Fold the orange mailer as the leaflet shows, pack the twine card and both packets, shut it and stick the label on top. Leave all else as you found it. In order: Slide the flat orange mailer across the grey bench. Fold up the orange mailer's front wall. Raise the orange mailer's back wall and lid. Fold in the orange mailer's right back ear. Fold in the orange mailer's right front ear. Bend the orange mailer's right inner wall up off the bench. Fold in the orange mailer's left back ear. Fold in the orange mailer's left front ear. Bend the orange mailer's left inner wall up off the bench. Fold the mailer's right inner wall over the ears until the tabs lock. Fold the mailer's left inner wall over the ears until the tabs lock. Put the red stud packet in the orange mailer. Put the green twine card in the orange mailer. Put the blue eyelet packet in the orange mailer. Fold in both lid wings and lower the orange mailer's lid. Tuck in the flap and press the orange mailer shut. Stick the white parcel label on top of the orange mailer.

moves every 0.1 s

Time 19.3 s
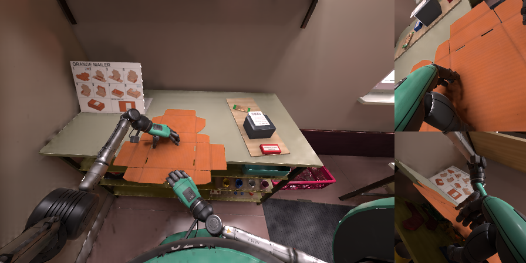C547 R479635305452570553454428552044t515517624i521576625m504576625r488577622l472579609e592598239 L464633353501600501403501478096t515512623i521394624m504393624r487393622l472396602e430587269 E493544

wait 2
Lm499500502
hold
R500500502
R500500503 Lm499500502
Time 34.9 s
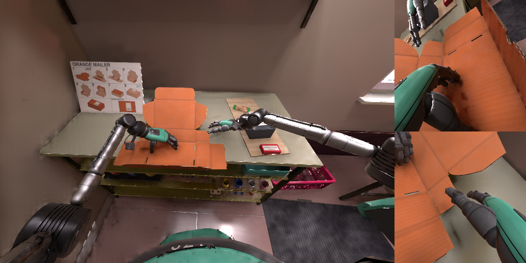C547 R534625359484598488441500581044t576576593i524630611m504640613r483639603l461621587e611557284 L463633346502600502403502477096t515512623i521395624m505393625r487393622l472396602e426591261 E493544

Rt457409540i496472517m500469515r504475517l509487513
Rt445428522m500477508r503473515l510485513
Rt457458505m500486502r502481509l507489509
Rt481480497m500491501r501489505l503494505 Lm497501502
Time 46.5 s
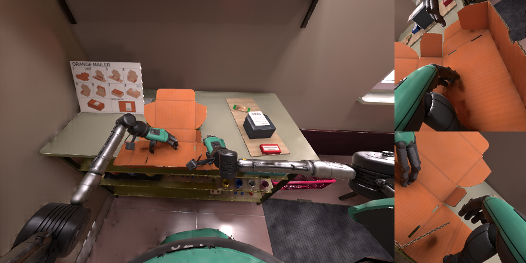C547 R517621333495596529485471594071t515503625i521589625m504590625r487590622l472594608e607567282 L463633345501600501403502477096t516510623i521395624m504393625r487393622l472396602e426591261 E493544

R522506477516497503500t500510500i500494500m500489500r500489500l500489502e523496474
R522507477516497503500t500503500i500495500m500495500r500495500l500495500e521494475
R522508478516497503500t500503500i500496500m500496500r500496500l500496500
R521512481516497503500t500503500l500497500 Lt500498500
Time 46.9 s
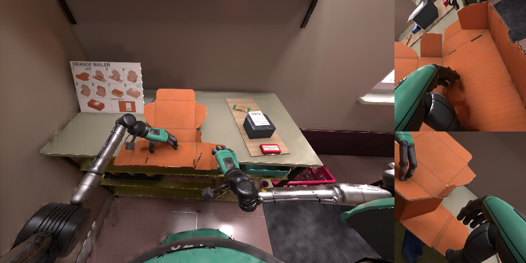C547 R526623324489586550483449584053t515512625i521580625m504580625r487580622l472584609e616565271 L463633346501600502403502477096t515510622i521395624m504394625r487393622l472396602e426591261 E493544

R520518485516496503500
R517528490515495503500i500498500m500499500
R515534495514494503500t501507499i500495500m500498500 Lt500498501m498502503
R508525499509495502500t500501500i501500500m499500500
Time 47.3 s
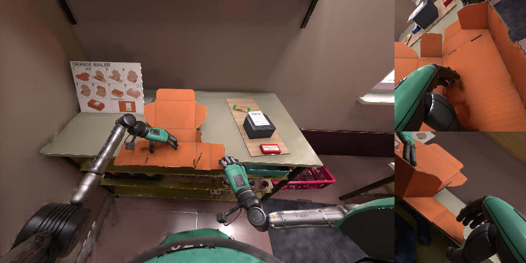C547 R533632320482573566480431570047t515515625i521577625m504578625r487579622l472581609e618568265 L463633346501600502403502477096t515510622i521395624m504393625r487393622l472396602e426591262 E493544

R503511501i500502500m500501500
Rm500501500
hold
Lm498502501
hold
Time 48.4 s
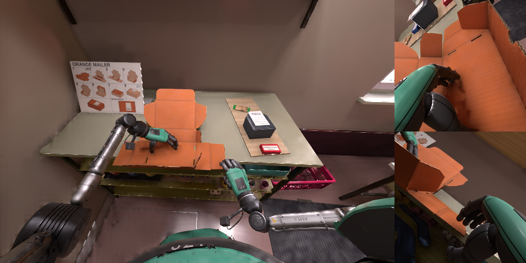C547 R533634320480570568479429567048t515516625i521578625m504578625r487579622l472581609e617568265 L463633346501600502403502477096t515510623i521395624m504394625r487393622l472396602e426591262 E493544

hold
hold
Lm498501502
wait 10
Lm497502503
hold
hold
R494501524
R489498542e490503517
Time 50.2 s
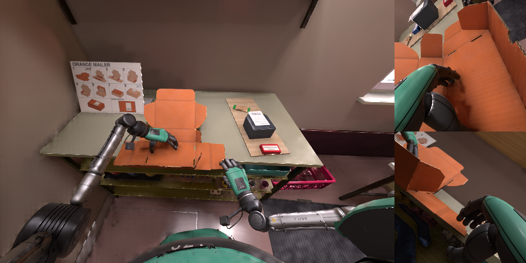C547 R533634322480571568479429567048t515516625i521578625m504578625r487579622l472581609e616569266 L463633346502600502403502477096t515509623i521395624m504394626r487393622l472396602e426591262 E493544

R491481537
R496464516
R493452504 Lm498501501
R486450503500498501500
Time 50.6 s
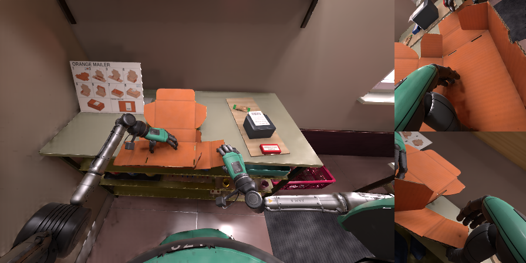C547 R529622331480571568480429568050t515514625i521578625m504578625r487579622l472581609e618564269 L463633346502600502403502477096t515509623i521395624m504394626r487393622l472396602e426591262 E493544

R476453504500494501500
R468457504500492500500t500502499e498491512
R460464504500492500500
R456472504500492500500t500503499
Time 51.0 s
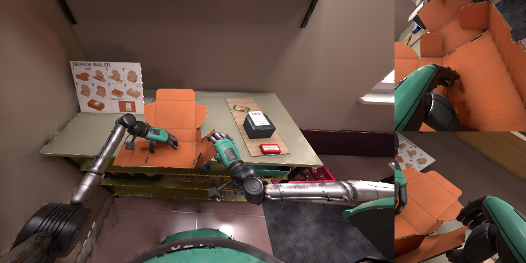C547 R517604331474570566474429565050t515514624i521578625m504578625r487579622l472581609e617561273 L463633346501600502403502477096t515509623i521395624m504394625r487393622l472396602e426591262 E493544

R459483503499493500500t500503500
R466491503499495500500
R470496503500496500500t501503500
R472497503500496501500t501503500e482508516
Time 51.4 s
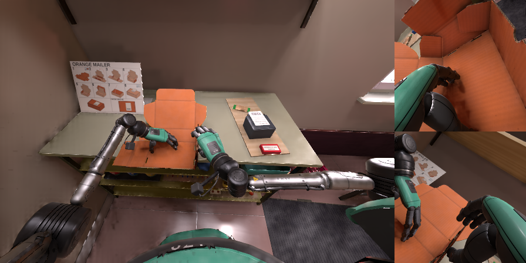C547 R502599331469571564468429563049t514514624i521578625m504578625r487579622l472581609e609567280 L463633346501600502403502477096t515510623i521395624m504394625r487393622l472396602e426591261 E493544

R482499503
R493500503t502503500
R499501502 Lt500498500
hold
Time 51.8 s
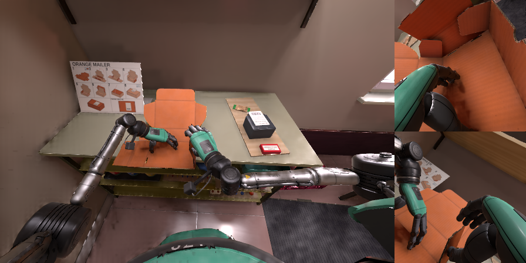C547 R497598331467571563467429563048t514515624i521578625m504578625r487579622l472581609e606567283 L463633346501600502403502477096t515509623i521395624m504394625r487393622l472396602e426591262 E493544

Rt503503500
R501501502t503501501i500502500m500502500r500502500l500502500
R516503502500502500500t503494501i500507500m500507500r500508500l500507500 L500511499
R536505501500505500500t503486500i500513500m500513500r500513500l500511499 L501507500
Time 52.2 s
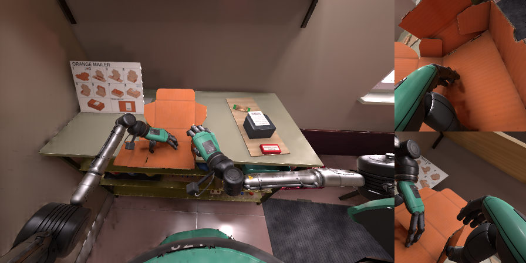C547 R502599331468570563468429563054t516514625i521583625m504582625r487583622l472586610e608567281 L463633345501600501403502477096t515509622i521395624m504393625r487393622l472396602e426591261 E493544

R548512500500507500500t502477499i500516500m500516500r500516500l500513497 L502503500
R549519500500507500500t502474497i500517500m500518500r500517500l500514494 L502498500t500501501
R544527500499508500500t501475494i500512500m500516500r500515500e517489481 L501489500499494503500t500504500
R538532498499508500500t499490498r500510499l500507496 L499479500499487502500m499500500
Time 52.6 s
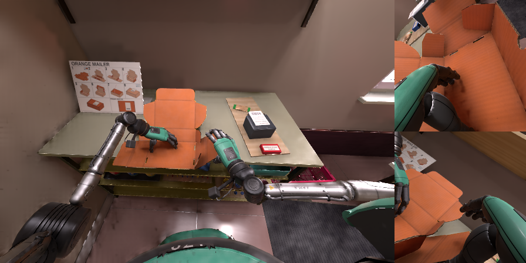C547 R521607331475571566475429566096t518484621i521603625m504604626r487604622l473599605e618561270 L463630345499600500404499472096t515511623i521395624m502395627r487393622l472396602e426591260 E493544

R523521485498500499500t498500500i500504499l499506497 L496473499499482502500t500502500m501499499
R507505469497490498500t498505502 L494473498499481501500
R493490470493486496500 L487481497499481500500m502499499
R486484483488487494500t499502501l500502499 L479490497499481499500
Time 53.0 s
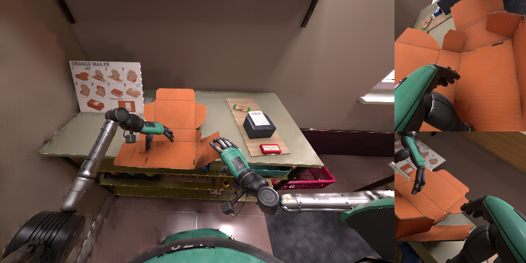C547 R523609321471576558465435567096t516487623i521605624m504606625r487607621l472604602e623556265 L460620344499600498415498448096t515512623i521395624m504394626r487393622l472396602e424593257 E493544

R481480497485490492500 L472497497499482499500
R479480504485492491500 L469499497499482498500
R478481506485492491500 L468500497499482498500
R478483507485491491500 L468500496499481499500
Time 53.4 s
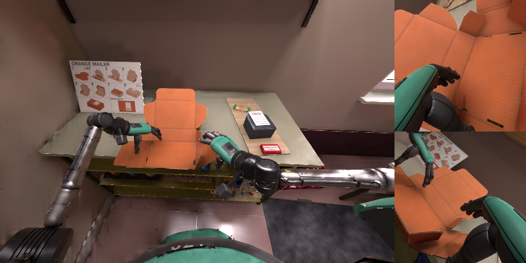C547 R515601321476590537449456574096t515488623i521606624m504606625r487607621l472605602e623551269 L448620342503600497431500428096t515512623i521395624m504394626r487393622l472396602e420594249 E493544

R478488509488488491500 L469500496499481499500
R478496513491485491500e484490530 L469500495499482499500e497504484
R478501517493483491500 L469500496499482498500
R477502518494483492500 L469499496499482498500
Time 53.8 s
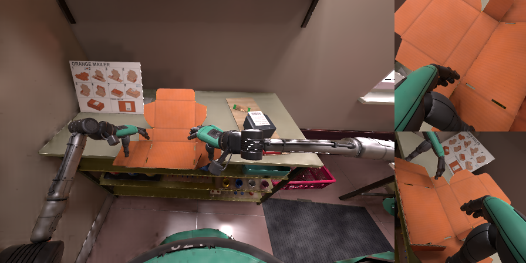C547 R506600326482596521429472565096t515488623i521606624m504606625r487607621l472605602e616547282 L435620341506600497452501412096t515512623i521395624m504394626r487393622l472396602e418596243 E493544

R477503518494483492500 L468500496499482498500
R477503518494483493500 L469499496499482499500
R477503518495483493500 L478497499499484499500
R477503518495483492500 L489494504499487500500
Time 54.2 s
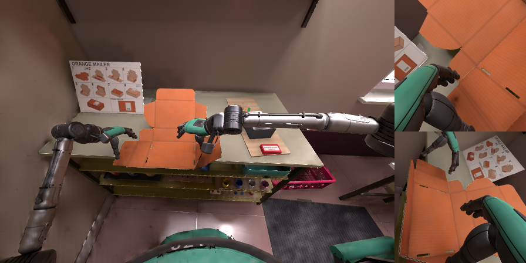C547 R497602333489599511413485548096t515488623i521606624m504606625r487607621l472605602e605543294 L425619340509600498474500403096t515512623i521395624m504394626r487393622l472396602e417596239 E493544

R478503518495483492500 L496492507500489500500
R478503518494483492500 L497491508500489500500
R477509517495484493500 L497491508500489500500
R476516515495485493500 L498492510499489500500
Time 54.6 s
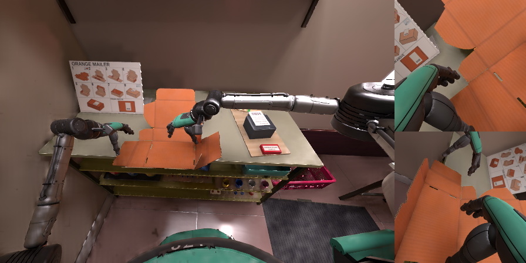C547 R487604340499600502404499527096t515488623i521606624m504606625r487607621l472605602e590539304 L423615343509600499489500401096t515512623i521395624m504394626r487393622l472396602e418596241 E493544

R481532509497490496500e467513512 L499495516499491499500
R486544504499495499500e476518506 L500499523500492498500
R492554500 L502502528500495498500
R493554500 L504505529500497498500
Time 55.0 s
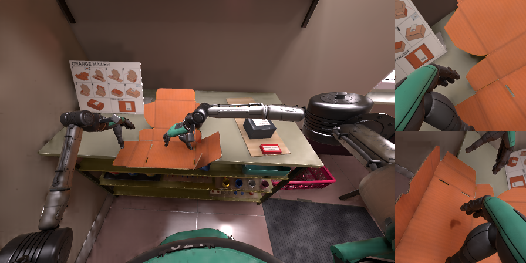C547 R482622342502600499402502520096t515488623i521606624m504606625r487607621l472605602e579546307 L423615353512599499499499400096t515512623i521395624m504394626r487393622l472396602e421595248 E493544

R495543500 L504508529501498497500
R498528499 L505511527501498497500
R501517499 L506516520501498498500
R504517498500500499500 L508520513500498499500
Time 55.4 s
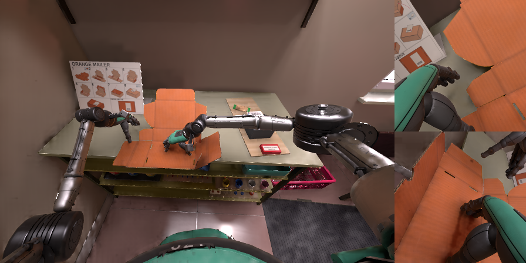C547 R480632343499600501402499520096t515488623i521606624m504606624r487607621l472605602e575554306 L425620363515599500502500400096t515512623i521395624m504394626r487393622l472396602e423592257 E493544

R504517498 L506518506
R503516499
L499504502
Rm499501502
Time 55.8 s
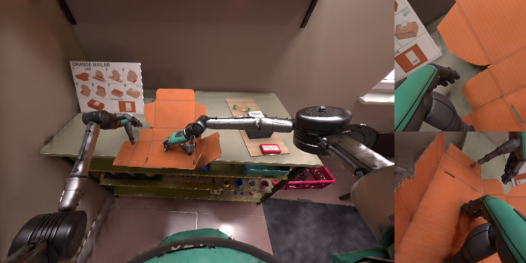C547 R480632343498600502402498520096t515487623i521606624m505605624r487607621l472605602e576555306 L427624364515599500502500400096t515512623i521395624m504394626r487393622l472396602e425593258 E493544

Rm499502503
hold
L499501503
L499502504
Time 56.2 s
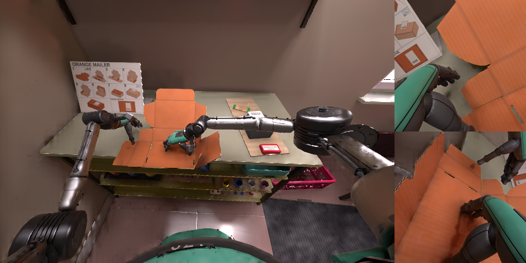C547 R480632343497600502402497520096t515487623i521606624m505605625r487607621l472605602e576555306 L426623364515599500502500400096t515512623i521395624m504394626r487393622l472396602e425593258 E493544

R503516498
Rm498503503 L499502503
hold
Rt500502501m498504502
